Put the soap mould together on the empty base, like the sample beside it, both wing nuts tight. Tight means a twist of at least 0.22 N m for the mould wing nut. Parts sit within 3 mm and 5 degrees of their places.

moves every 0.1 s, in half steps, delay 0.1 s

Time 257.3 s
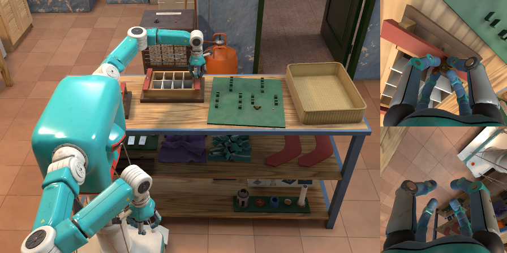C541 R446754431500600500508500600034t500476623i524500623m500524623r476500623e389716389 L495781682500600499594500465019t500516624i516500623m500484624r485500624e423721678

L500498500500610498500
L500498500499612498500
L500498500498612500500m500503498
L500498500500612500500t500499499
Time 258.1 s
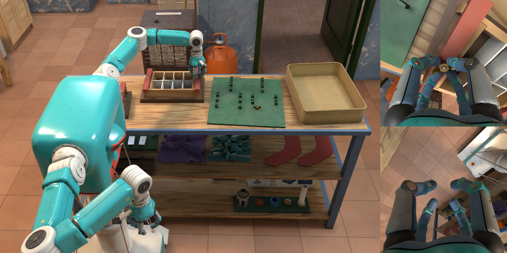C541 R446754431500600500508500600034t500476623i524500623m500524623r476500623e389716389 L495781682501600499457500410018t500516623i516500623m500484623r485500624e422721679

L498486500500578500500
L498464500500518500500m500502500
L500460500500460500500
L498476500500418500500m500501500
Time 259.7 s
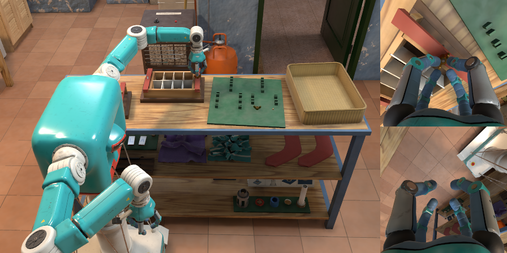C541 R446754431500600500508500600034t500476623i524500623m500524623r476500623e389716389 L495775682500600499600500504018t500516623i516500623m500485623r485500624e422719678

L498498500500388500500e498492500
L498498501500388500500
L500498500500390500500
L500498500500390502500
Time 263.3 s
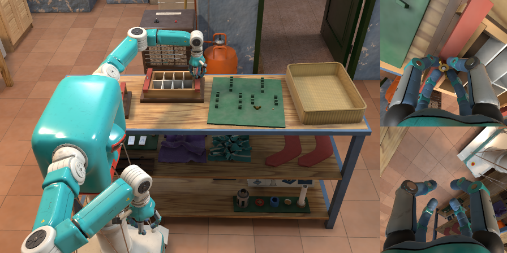C541 R446754431500600500508500600034t500476623i524500623m500524623r476500623e389716389 L495781682500600499457499410019t500516623i515500623m500484623r484500623e423722679

L500498500500586498500
L500498500500542498500r503500499
hold
hold
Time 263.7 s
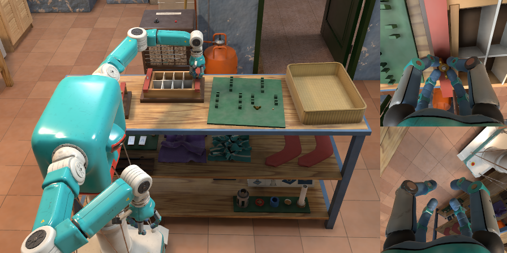C541 R446754431500600500508500600034t500476623i524500623m500524623r476500623e389716389 L495781682501600499419500442019t500516623i515500623m500484623r484500623e422722679

L500476500500484500500i500500499
L498458500500462500500
L498464500500430500500i501500500
L498486500500404502500r500500499
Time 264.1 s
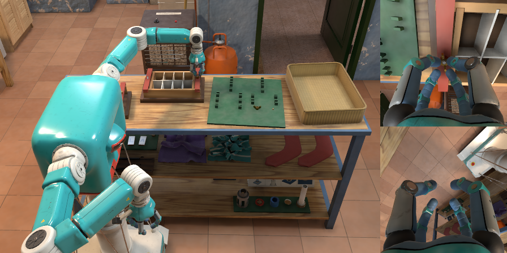C541 R446754431500600500508500600034t500476623i524500623m500524623r476500623e389716389 L495776682501600499432500427019t500516623i515500622m500484623r486500623e422720679

L500498502500392502500r498500500
L500500502500390502500r498500501
L498498500500388500500
L498496500502388500500e498492500
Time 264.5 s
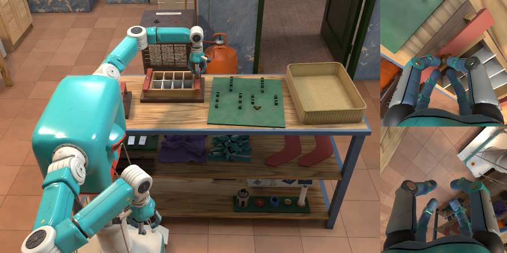C541 R446754431500600500508500600034t500476623i524500623m500524623r476500623e389716389 L496776682500600498505498400019t500516623i516500623m500484623r485500623e423720678

L498498500501390502500
L500498500500390500500
L500498500500388500500
L498496501500388500500
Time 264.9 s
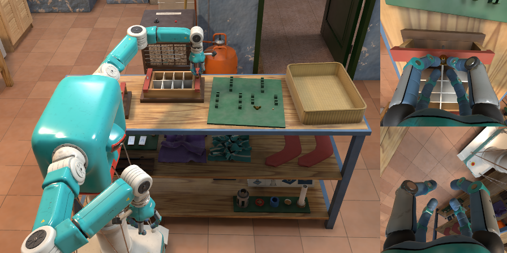C541 R446754431500600500508500600034t500476623i524500623m500524623r476500623e389716389 L496776682500600499577499437019t500516623i516500623m500484623r484500623e423719678

L498496500500390500500
L498498500500390500500
L500498500500388500500
L500498500500388502500
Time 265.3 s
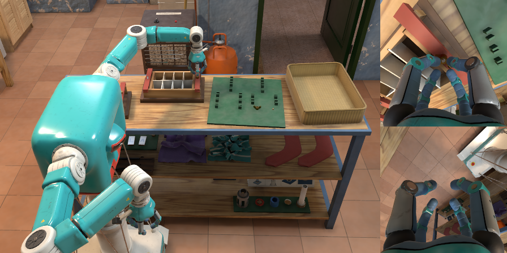C541 R446754431500600500508500600034t500476623i524500623m500524623r476500623e389716389 L495775682501600499599500514019t500516623i516500623m500484623r484500623e422719678

L498498500500388502500
L498498500500390500500
L498498501502390500500
L498498500501390502500
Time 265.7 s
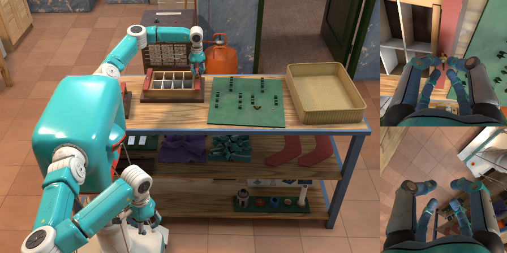C541 R446754431500600500508500600034t500476623i524500623m500524623r476500623e389716389 L495776682501600499547501588019t500516623i516500623m500484623r484500623e422719678

L500498500500390500500
L500498500500388500500e502490499
L498496500500388500500
L500496500500388500500
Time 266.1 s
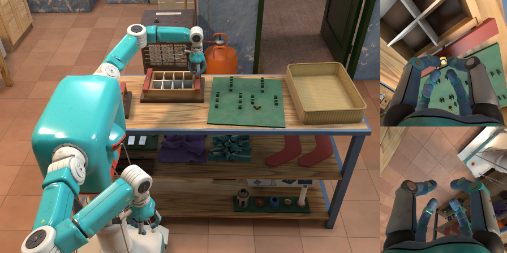C541 R446754431500600500508500600034t500476623i524500623m500524623r476500623e389716389 L495776682500600499477501597019t500516623i516500623m500484623r484500623e422718678

L500498500500390500500
L500502500500400502500
L498518500500450500500
L498534500500512500500
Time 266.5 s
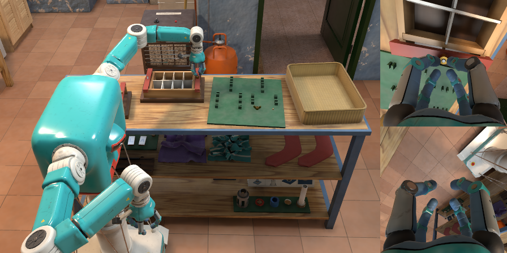C541 R446754431500600500508500600034t500476623i524500623m500524623r476500623e389716389 L496776682500600499417501556019t500516623i516500623m500484623r484500623e423717678

L498528500500564500500
L500510500500596500500
L500498500500610498500
L500496500499612498500t500499500
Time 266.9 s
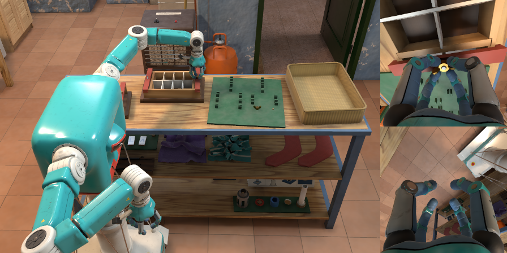C541 R446754431500600500508500600034t500476623i524500623m500524623r476500623e389716389 L495781682500600499456501590020t500517623i516500623m500484624r484500623e423719678

L500496502498612500500
L500498500500610500500m500501499
L500498500500610498500t500499500
L500496500500612498500
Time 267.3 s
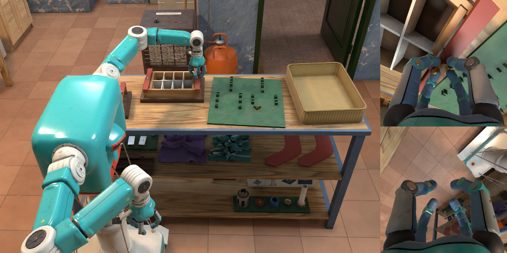C541 R446754431500600500508500600034t500476623i524500623m500524623r476500623e389716389 L495781682500600499536501593019t500516623i516500623m500484623r484500623e423720678

L500496500500612498500
L500498498500610500500m500502499
L498498500500610500500
L498498500500612500500m500503499
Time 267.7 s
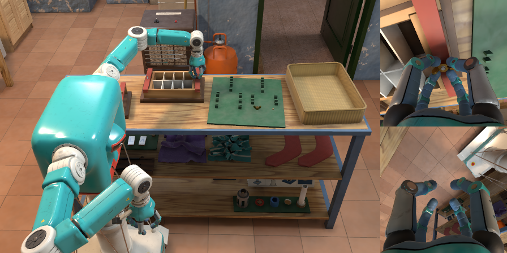C541 R446754431500600500508500600034t500476623i524500623m500524623r476500623e389716389 L495781682500600499596500527019t500515623i516500623m500483623r484500623e423721678

L498498500500612500500
L500498500498612500500
L500498500499612498500
L498498500500612498500
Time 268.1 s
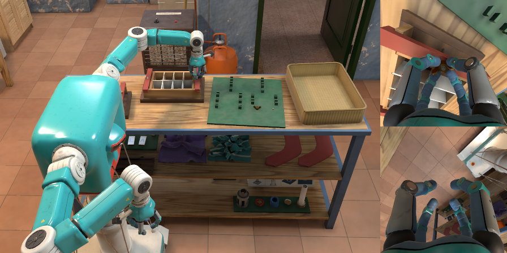C541 R446754431500600500508500600034t500476623i524500623m500524623r476500623e389716389 L495781682500600499589499455018t500516623i516500623m500484623r484500623e423721678

L498498500500610500500
L500498500500612500500
L500498500500612500500m500503500
L500498500500612498500
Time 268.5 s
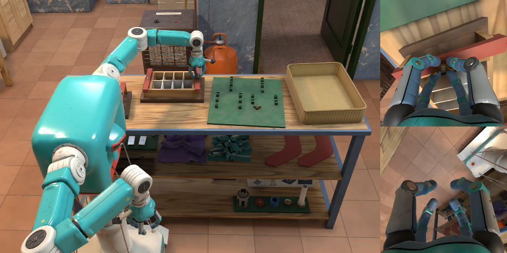C541 R446754431500600500508500600034t500476623i524500623m500524623r476500623e389716389 L495781682500600499517499401018t500516623i516500623m500484623r484500623e423722678

L500498500498610500500
L500498500498610500500
L500498500500612500500m500502499
L498494500500602498500e500492500
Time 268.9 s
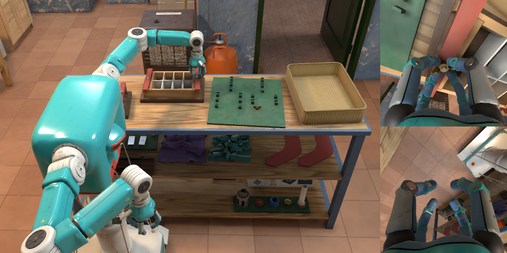C541 R446754431500600500508500600034t500476623i524500623m500524623r476500623e389716389 L495781682500600499448499415018t500516623i516500623m500485624r484500623e423722679

L498476500500550500500
L500458500500488500500
L500466500500440500500t500499499
L498486500500412500500m500500499
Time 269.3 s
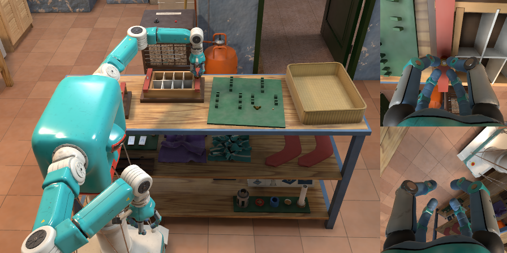C541 R446754431500600500508500600034t500476623i524500623m500524623r476500623e389716389 L496776682501600499431500427016t500516623i516500623m500486623r484500623e423720678

L498498501500400500500m500499500
L498498501500398500500t500501500m500498500
L498498500500398500500
L500498500500398500500
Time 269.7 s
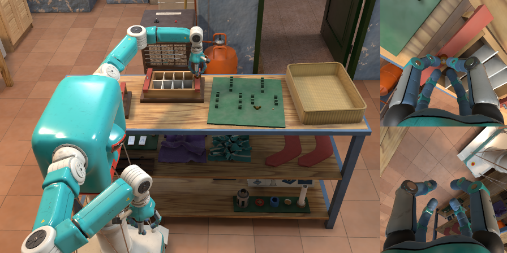C541 R446754431500600500508500600034t500476623i524500623m500524623r476500623e389716389 L495776682501600499498499400017t500515623i516500623m500485623r484500623e422719678

L500498500500398502500
L498498500500400502500
L498498500500400500500
L498496500500398500500
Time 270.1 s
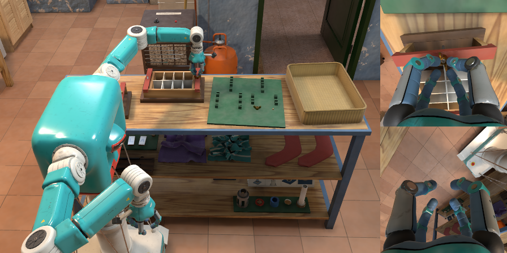C541 R446754431500600500508500600034t500476623i524500623m500524623r476500623e389716389 L495776682500600499574499433018t500516623i516500623m500484623r484500623e422719678

L500496500500398500500
L500498500502400500500
L500498500502400500500
L498498500500398500500
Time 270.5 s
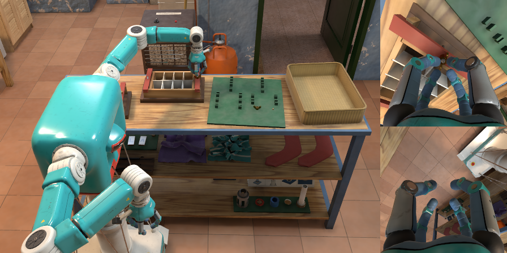C541 R446754431500600500508500600034t500476623i524500623m500524623r476500623e389716389 L495776682500600499600499492018t500516623i516500623m500484623r484500623e422719678

L498498501500398500500
L498498501500400502500
L500498500500400502500
L500498498500406500500
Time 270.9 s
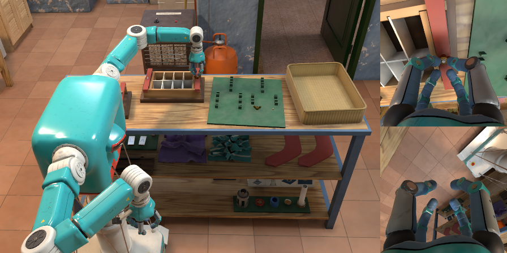C541 R446754431500600500508500600034t500476623i524500623m500524623r476500623e389716389 L495776682500600499578501563018t500516623i516500623m500484623r484500623e422719678

L498496500500440500500
L498496501500478500500
hold
hold
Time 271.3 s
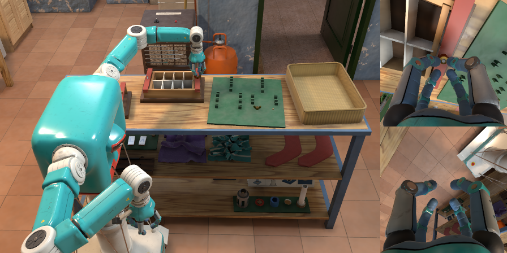C541 R446754431500600500508500600034t500476623i524500623m500524623r476500623e389716389 L495776682500600499550501586018t500516623i516500623m500484623r484500623e423719678

L498520500500516500500e500502500
L498538500500538500500e500508500
L500528500500566500500e504508499
L500508500500588500500
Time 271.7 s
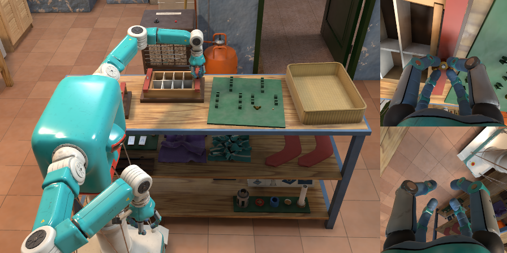C541 R446754431500600500508500600034t500476623i524500623m500524623r476500623e389716389 L495781682500600499572501569018t500516623i516500623m500484623r484500623e423720678

L498498500500600498500
L498498500499602498500
L498498500498604500500t500499500
L500498500500602500500m500500501
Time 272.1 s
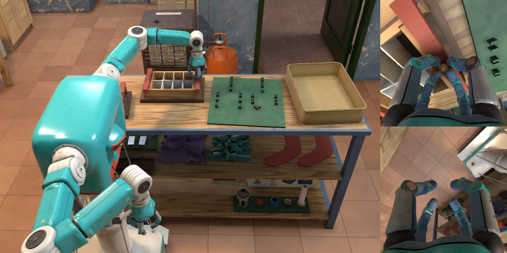C541 R446754431500600500508500600034t500476623i524500623m500524623r476500623e389716389 L495782682500600499599500511019t500516623i516500623m500484623r484500623e423720678

L500498500500602498500
L498498500500604498500
L498498501500602500500m500501500
L500498502500602500500
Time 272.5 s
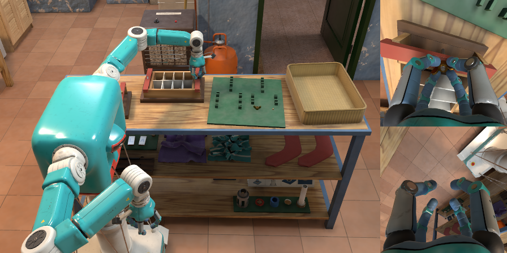C541 R446754431500600500508500600034t500476623i524500623m500524623r476500623e389716389 L495781682501600499579499439019t500516623i516500623m500484624r484500623e423721678

L500498500500604500500t500499500
L500498500499604498500
L500498500499602498500
L500498500500602500500m500501499
